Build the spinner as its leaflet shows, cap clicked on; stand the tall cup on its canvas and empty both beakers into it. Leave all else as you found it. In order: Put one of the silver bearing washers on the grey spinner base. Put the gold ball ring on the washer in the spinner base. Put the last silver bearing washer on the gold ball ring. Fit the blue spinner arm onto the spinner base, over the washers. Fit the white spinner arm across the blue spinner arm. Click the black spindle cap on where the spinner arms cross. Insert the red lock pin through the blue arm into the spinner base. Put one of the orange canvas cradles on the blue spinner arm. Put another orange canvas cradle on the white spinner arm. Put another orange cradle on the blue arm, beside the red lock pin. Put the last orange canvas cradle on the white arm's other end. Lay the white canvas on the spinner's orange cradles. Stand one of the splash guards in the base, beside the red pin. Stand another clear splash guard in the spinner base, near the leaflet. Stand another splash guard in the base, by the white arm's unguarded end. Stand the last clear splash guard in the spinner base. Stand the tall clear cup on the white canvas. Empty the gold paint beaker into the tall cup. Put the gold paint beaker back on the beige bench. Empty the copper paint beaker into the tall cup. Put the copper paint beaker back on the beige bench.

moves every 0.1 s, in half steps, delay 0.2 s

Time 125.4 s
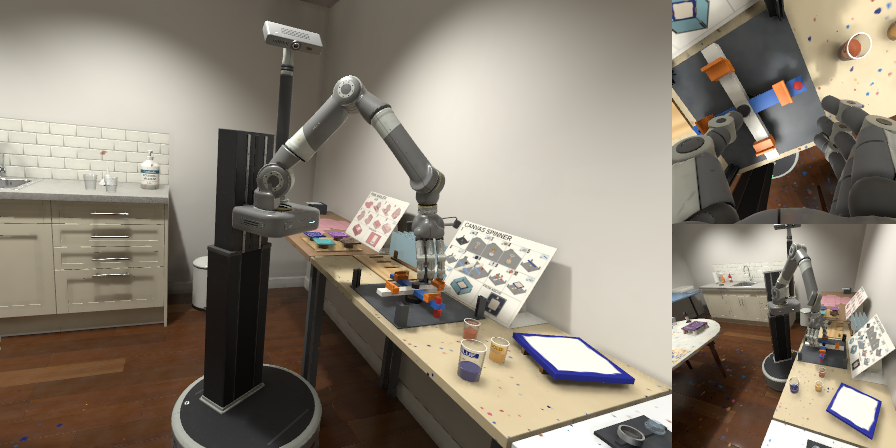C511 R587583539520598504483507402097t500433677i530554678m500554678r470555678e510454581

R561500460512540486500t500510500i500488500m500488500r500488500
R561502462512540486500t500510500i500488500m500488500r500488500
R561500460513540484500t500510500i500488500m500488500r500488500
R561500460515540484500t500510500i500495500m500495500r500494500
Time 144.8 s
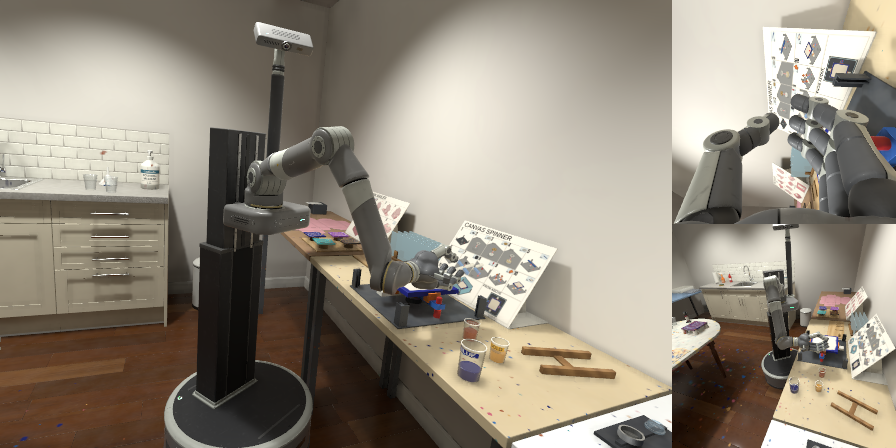C511 R604577529581499559500600502013t500481676i530517678m500517678r470517678e504496519

B520500500
B509500500
hold
hold
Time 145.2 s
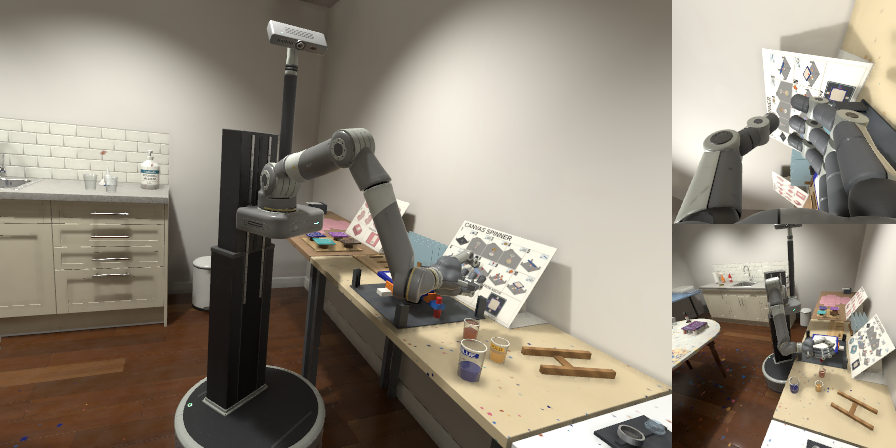C511 R614577522581499559500600502013t500481676i530517678m500517678r470517678e512496513

hold
hold
R498500527491484501500
R496500559482466501500
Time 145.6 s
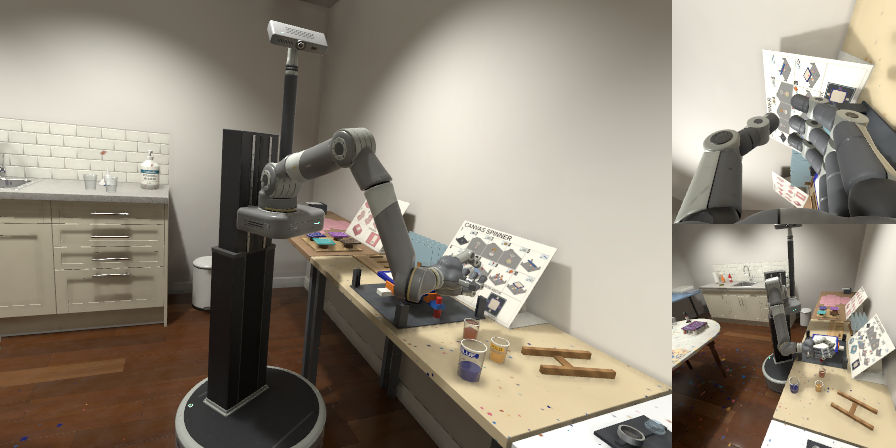C511 R614577522581499559500600502013t500481676i530517678m500517678r470517678e512496514

R497502589473452502500
R495502610467440502500
R493500620461434500500
R493502624460432497500
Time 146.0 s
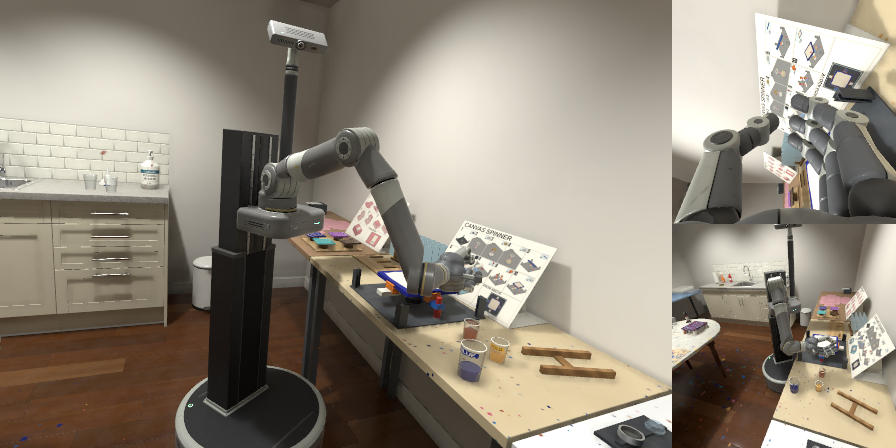C511 R612577541557513581501599484013t500481676i530517678m500517678r470517678e518494520

R494502627459432494500
R496500630458432492500
R494500629458434487500
R493500631459434484500
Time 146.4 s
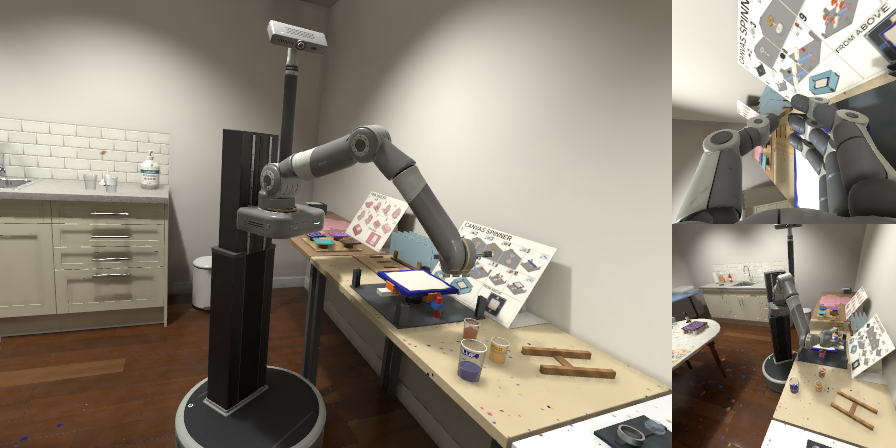C511 R610578565520535592517591462013t500481676i530517678m500517678r470517678e528490535

R493500631461436480500
R490502632461436478500
R490500632461438474500
R490500634464438471500
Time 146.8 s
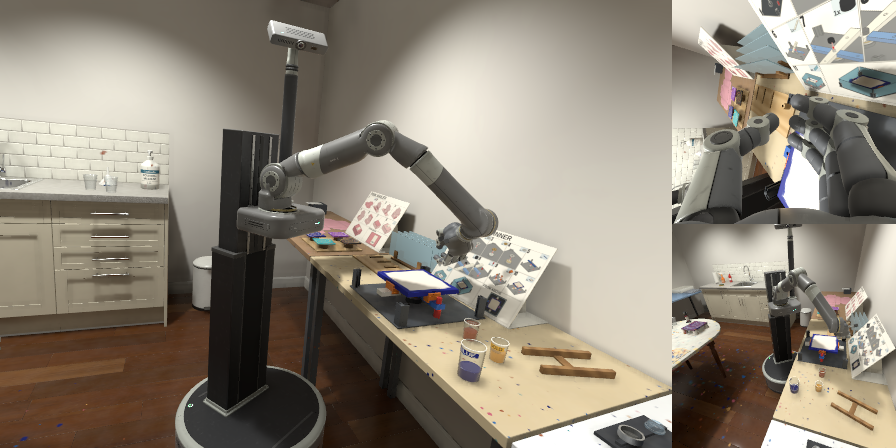C511 R607580596481564574554570453013t500481676i530517678m500517678r470517678e536484556

R486500632465438469500
R487502630467440465500
R487502630470440462500
R484502631473440461500
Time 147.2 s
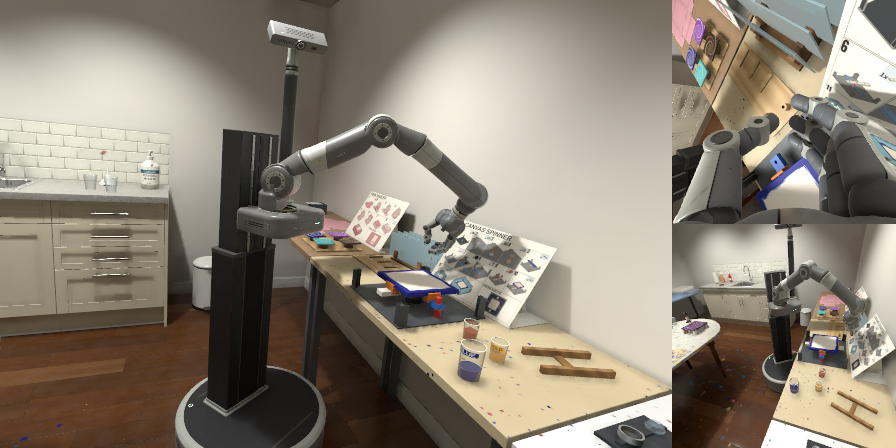C511 R604581621471584546583546469013t500481676i530517678m500517678r470517678e536477581

R484502631476440458500
R483502629478442457500
R483502624481444456500
R481504617484446459500
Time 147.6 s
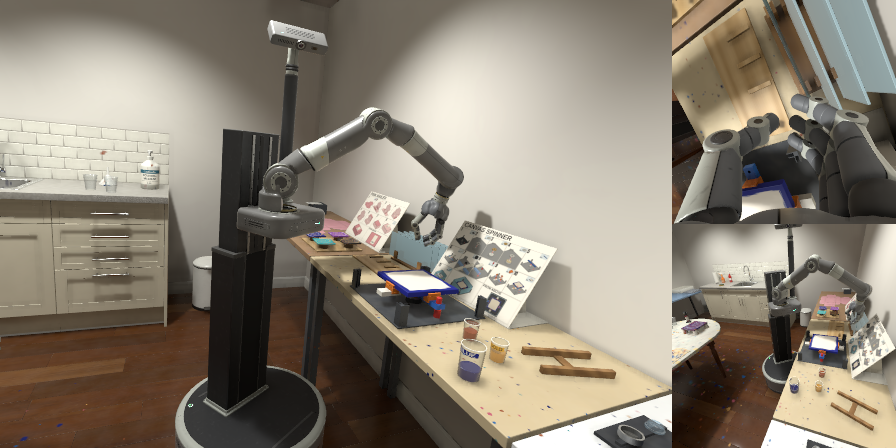C511 R601582653487598515599511511013t500481676i530517678m500517678r470517678e529471603

R484508593489456468500
R490510563493470475500
R496508526497486486500
R500504506
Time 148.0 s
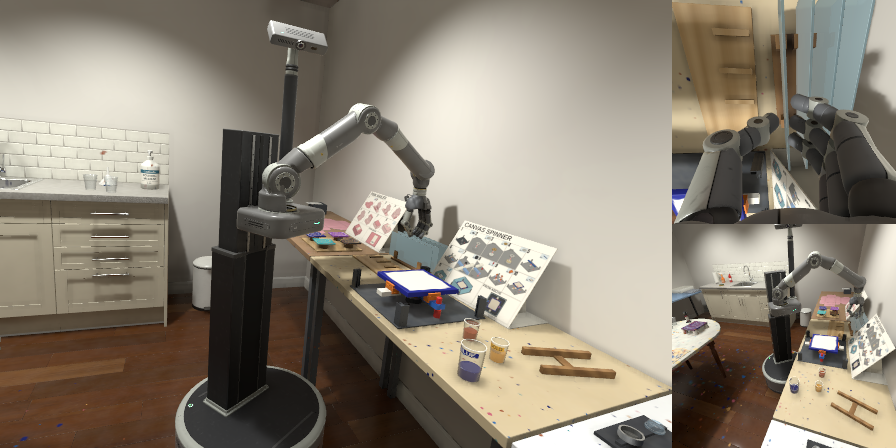C511 R598583672507600506591491541013t500481676i530517678m500517678r470517678e522468617

hold
hold
R498500499
hold
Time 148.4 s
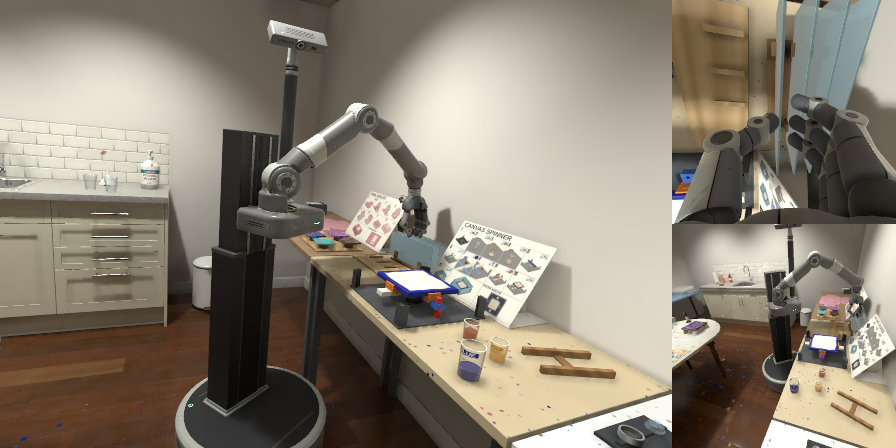C511 R598584674511599506589488544013t500481676i530517678m500517678r470517678e522468617

hold
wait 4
R501500498
hold
hold
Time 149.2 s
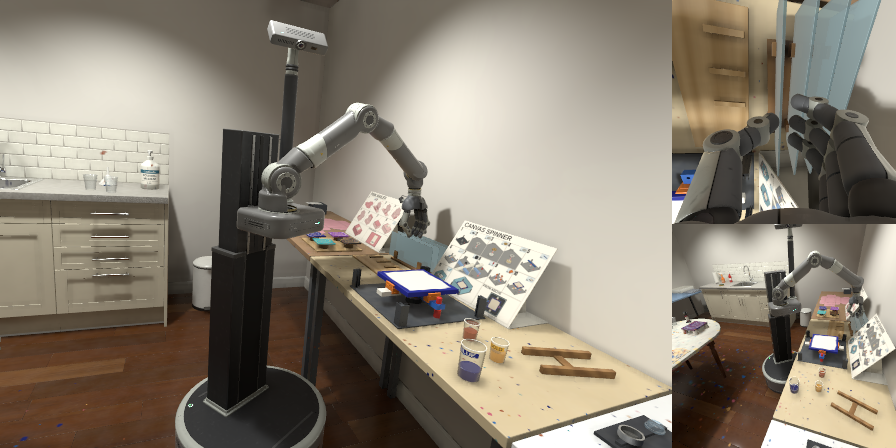C511 R598584674511599506589488544013t500481676i530517678m500517678r470517678e522468617

hold
R496512499
R494524498500498500500
R496526499
R498520499
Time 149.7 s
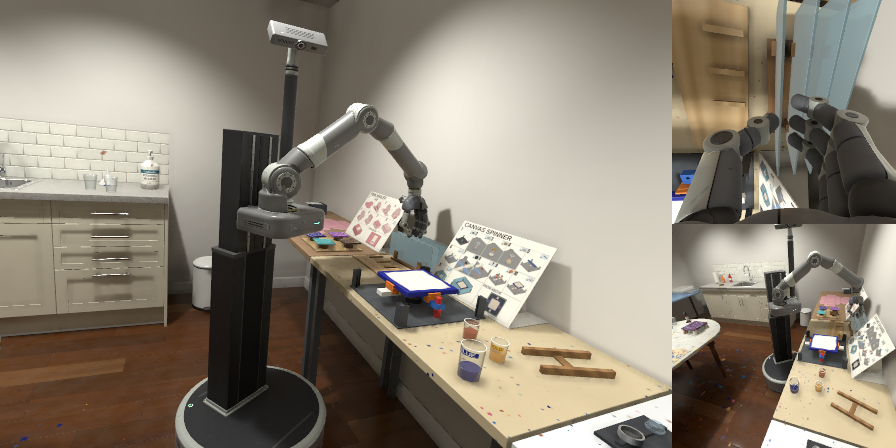C511 R597586674511599506589488544013t500481676i530517678m500517678r470517678e522469617

R500518500
R500516500
R500510500
hold
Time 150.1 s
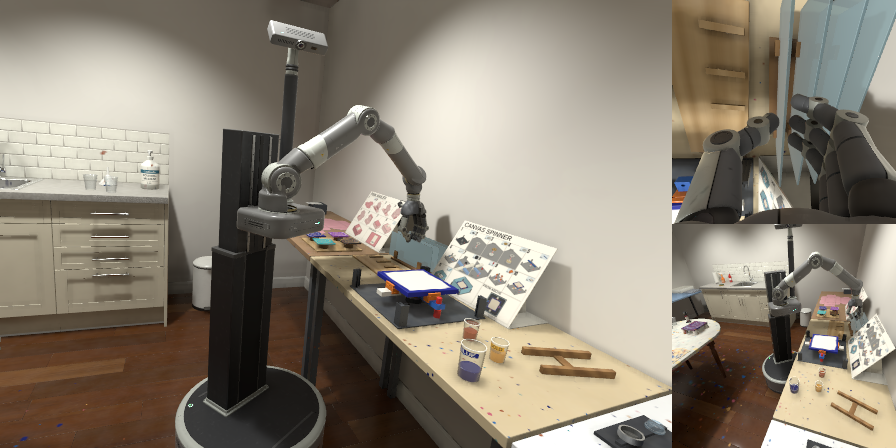C511 R597591674511599506588488545013t500481676i530517678m500517678r470517678e523470618

hold
Rt500504500i500495499m500496500r500497500
Rt500505500i500494499m500495500r500496500
Ri500494500m500495500r500496500
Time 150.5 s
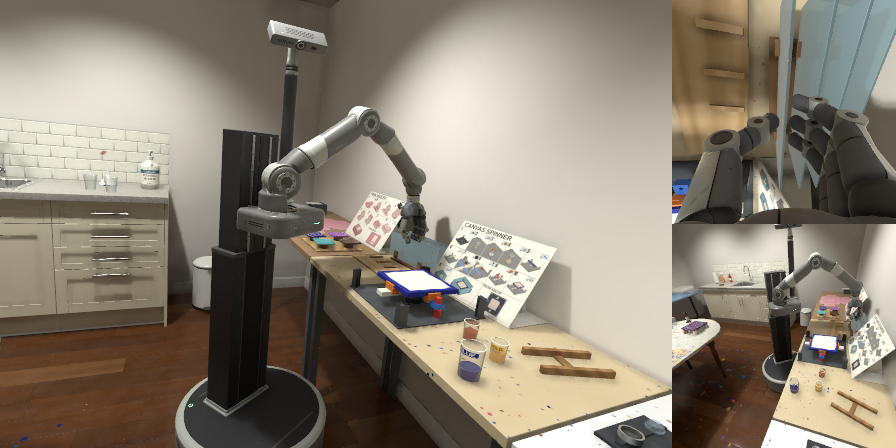C511 R597591674511599506589488545013t500481676i530517678m500517678r470517678e524470618

Rt500505500i500495500m500495500r500496500
Rt500505500i500496500m500495500r500496500
Rt500499500i500499500m500495500r500496500
Rt500499500m500500499r500496501
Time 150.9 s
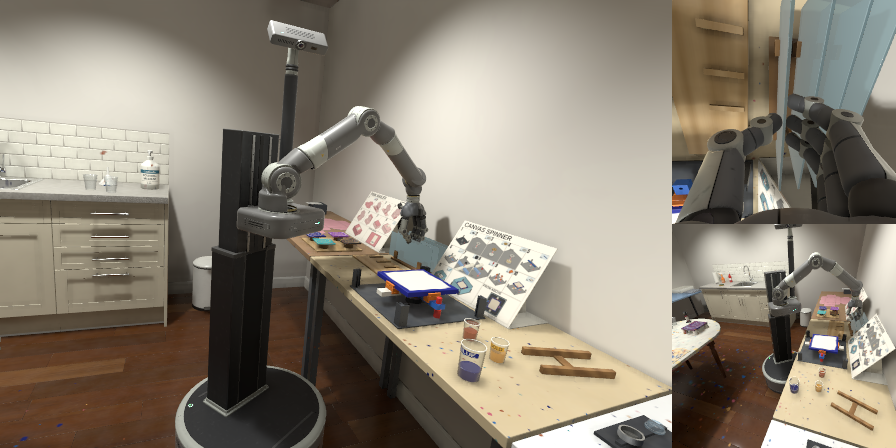C511 R597591674511599506589488545002t500486676i530511678m500512678r470513678e523470618

Rt500502499i500499499m500498499r500501500
Rt500511496i500495498m500496498r500498499
Rt500519492i500491496m500491497r500494496
Rt500523489i500488495m500488495r500489495
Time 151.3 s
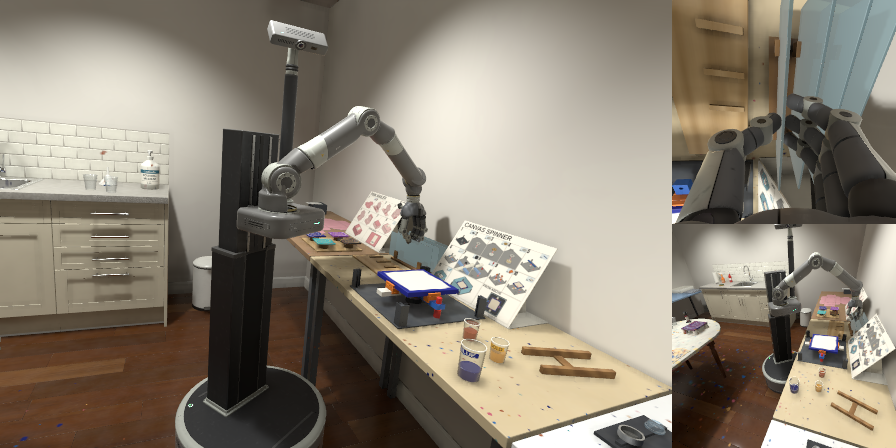C511 R597591674511599506589488545001t500486676i530511678m500510678r470511678e523470618

Ri500487495m500487495
hold
hold
Ri500488495
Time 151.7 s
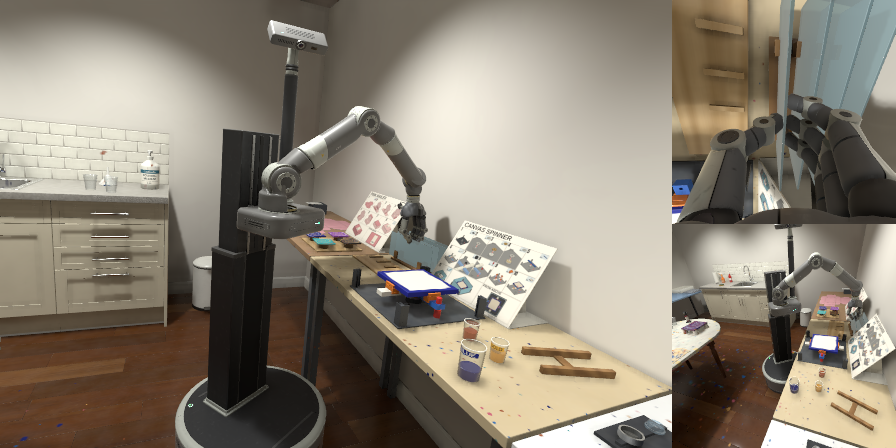C511 R597591674511599506589488545000t500489676i530510678m500510678r470510678e524471618

hold
R500496500
R500474500
R500448500
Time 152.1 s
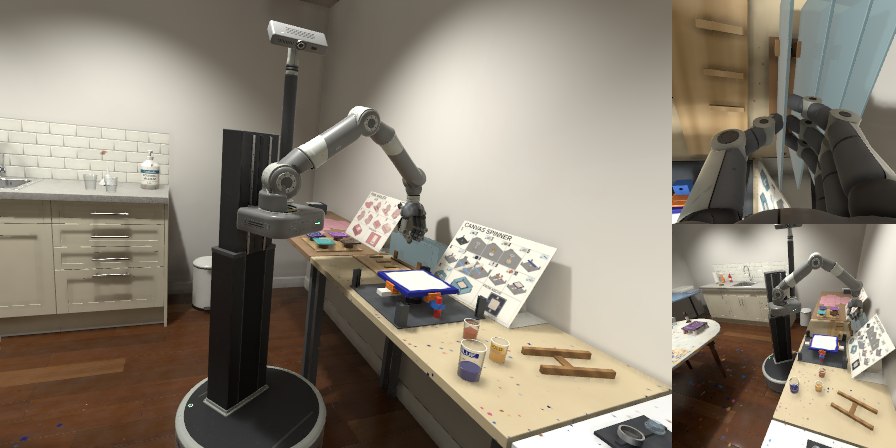C511 R597591674511599506589488545000t500488676i530510678m500510678r470510678e524470618

R498430499
R499422493499502502500
R499422470499510502500
R500430440500520500500
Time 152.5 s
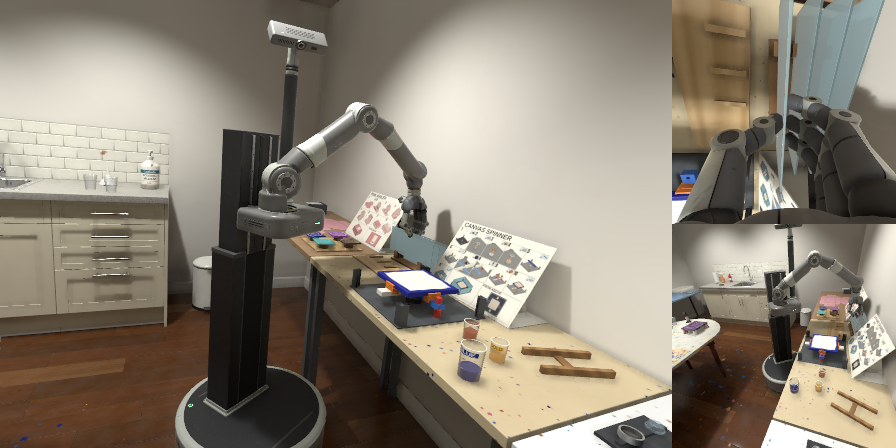C511 R597580674511599506589488545000t500488676i530510678m500510678r470510678e519465616

R499456405500530500500
R499482383500536500500
R501498373500540500500
R500500375500540500500
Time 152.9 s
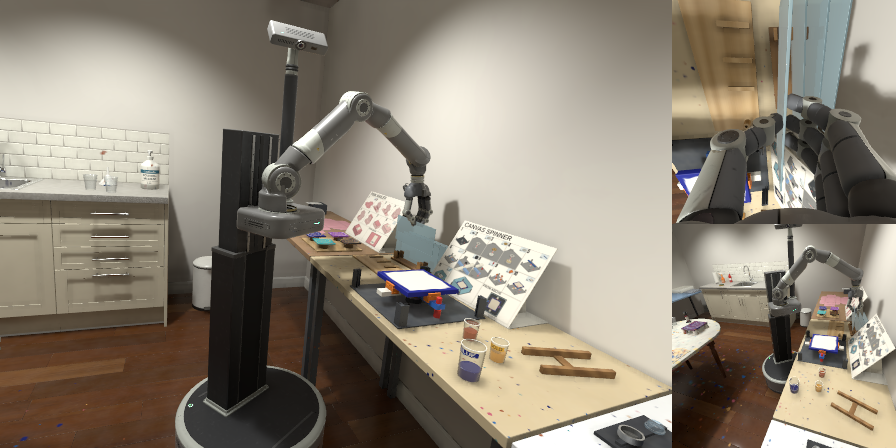C511 R597568655512599503596487525000t500488676i530510678m500510678r470510678e512455607

R499498373500540500500
R499498373500540500500
R498498374500542500500
R498498374498542499500
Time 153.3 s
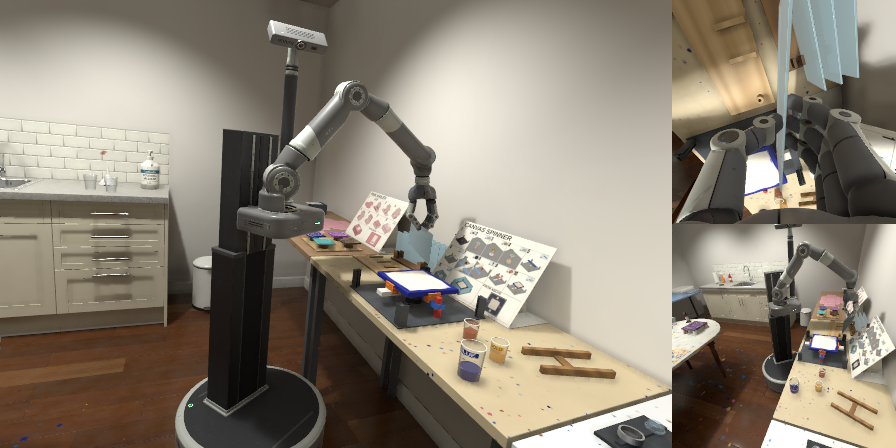C511 R598568630513599501599487498000t500488676i530510678m500510678r470510678e508450598

R498498374498540499500
R500498375500540500500
R501500373500540500500
R501500373500540500500
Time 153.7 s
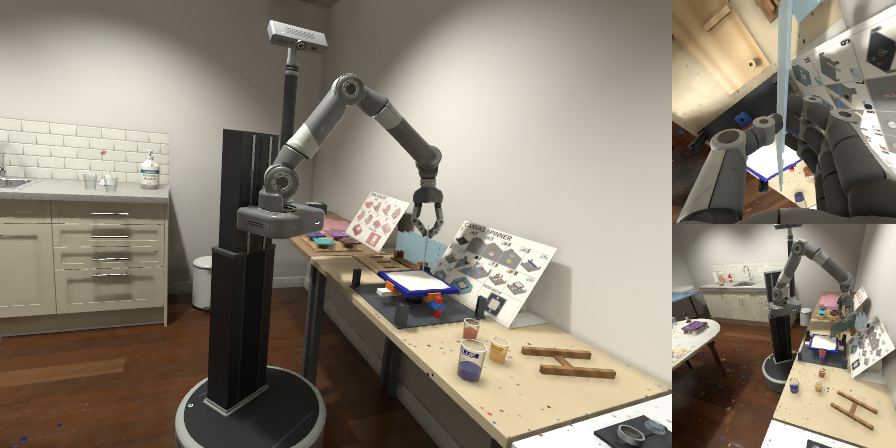C511 R597568602513599497594486468000t500488676i530510678m500510678r470510678e505447591

R498498374498540499500e504500480
R498498374499540497500e506504481
R500498377501540498500
R501498373500540500500
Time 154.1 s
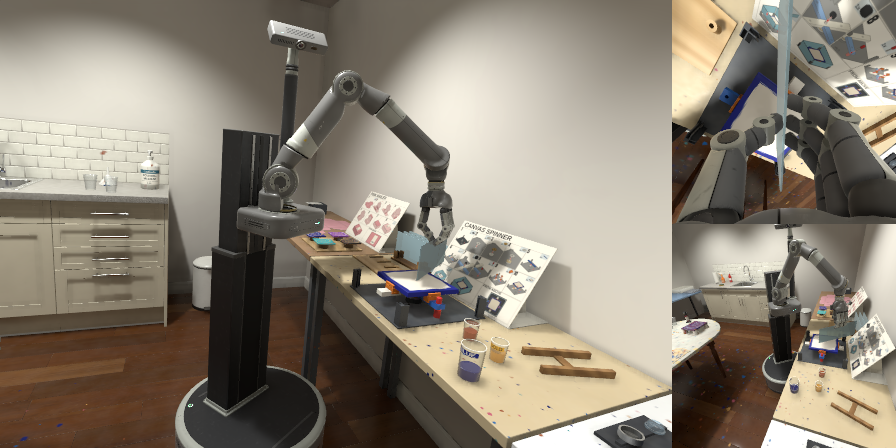C511 R598568574512599493579486441000t500488676i530510678m500510678r470510678e506448586

R501498373498540499500
R500500377499540497500
R498500385501536498500
R500502399500532500500
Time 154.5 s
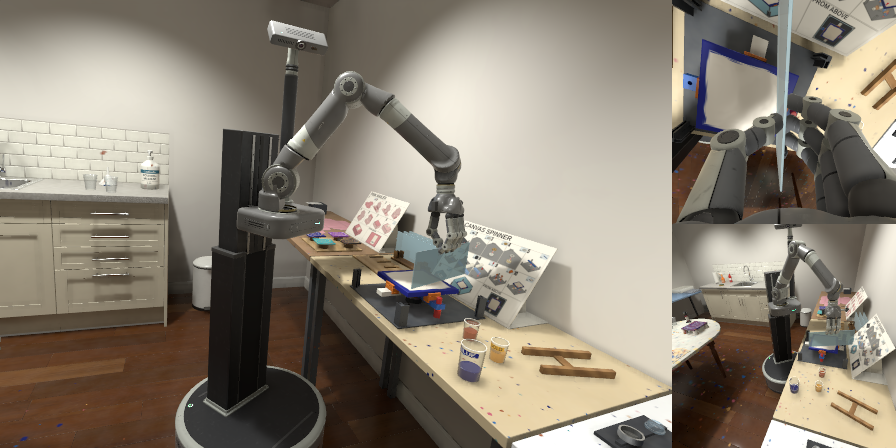C511 R598568547510599490557486419000t500488676i530510678m500510678r470510678e510451579

R501514434498522499500
R501526470498510499500
R499518491498504499500
R499504497
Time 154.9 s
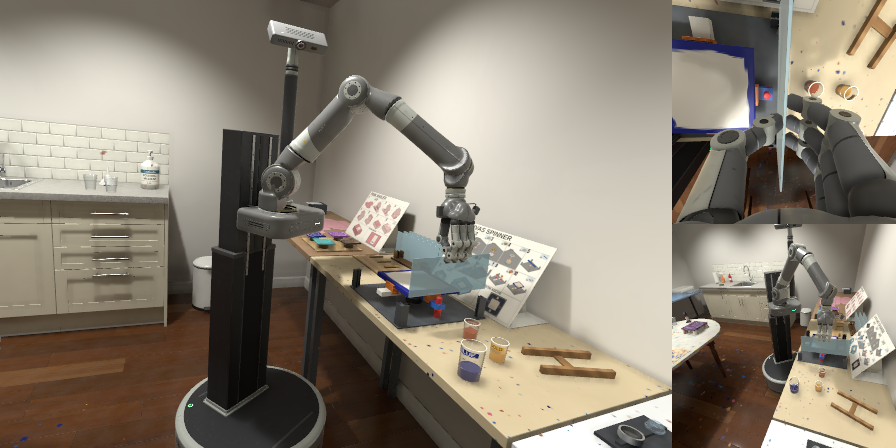C511 R598570528508599488539486409000t500488676i530510678m500510678r470510678e515455574

hold
hold
hold
R500500500
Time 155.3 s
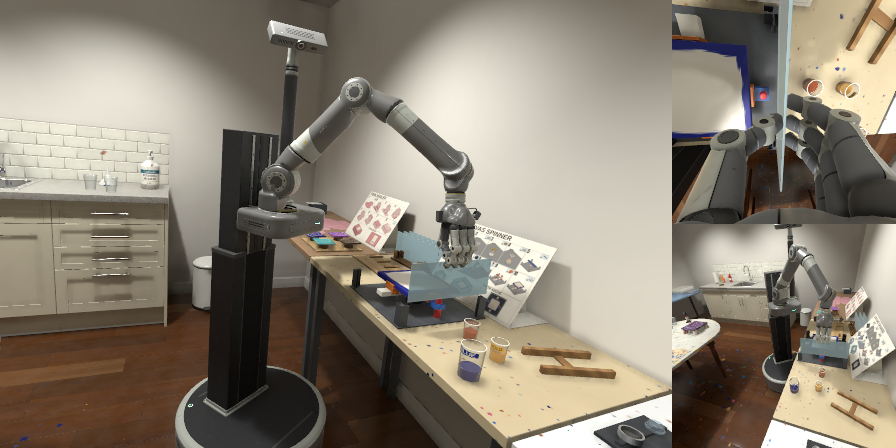C511 R598572528508599488538485409000t500488676i530510678m500510678r470510678e515455574

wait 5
R499498502
hold
hold
hold
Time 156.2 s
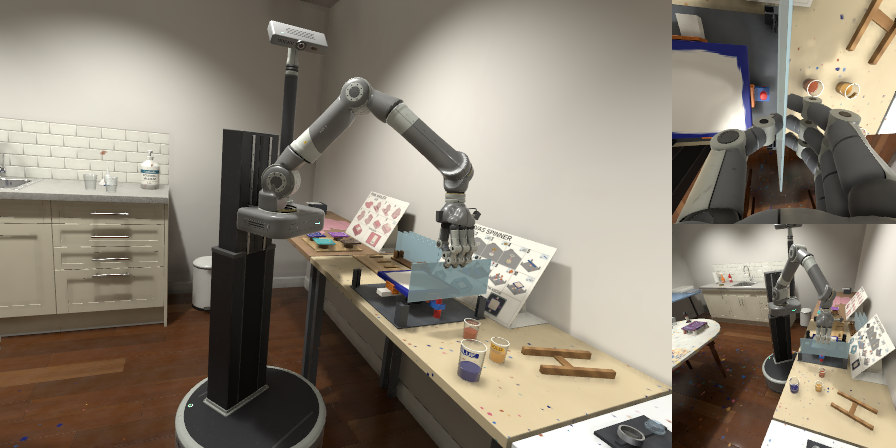C511 R598572528508599487538485409000t500488676i530510678m500510678r470510678e515455574

R496502499504500500500t500520490m500488495r500489495
R494504500507502499500
hold
hold
hold
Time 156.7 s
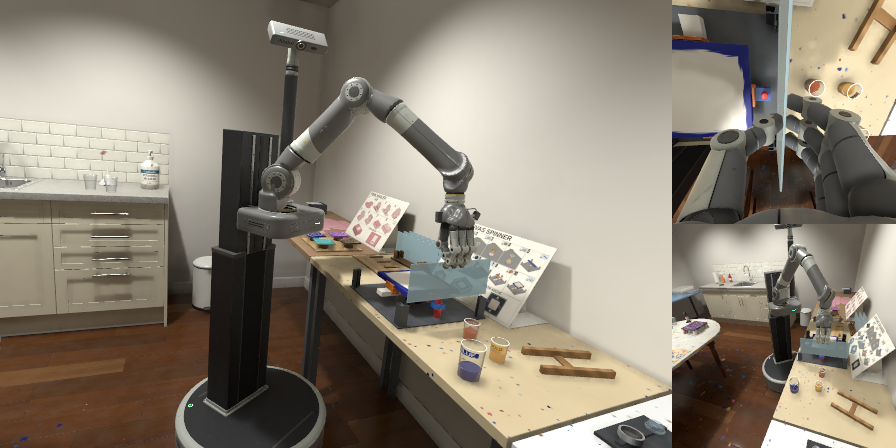C511 R597573528509599490538488408000t500488676i530510678m500510678r470510678e515455572

R498506499
R497512497
R494514498
R493510497
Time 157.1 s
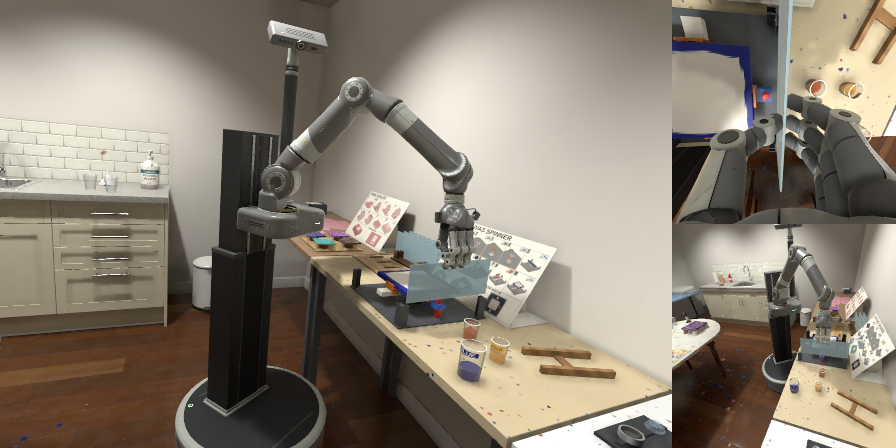C511 R597574528509599490538488408000t500488676i530510678m500510678r470510678e515455572

R493508497
R494510498499500502500
R498514499
R502516501499500502500
